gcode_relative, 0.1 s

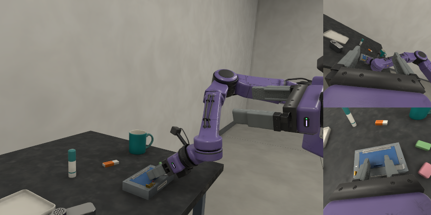R 611 -208 52, 62 -51 -59, -64 -77 0, 42. L 467 65 326, 64 -76 -7, -69 -62 37, 94. Camera 720 495 391, -16 -97 -17, -99 16 5

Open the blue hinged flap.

G4 P0
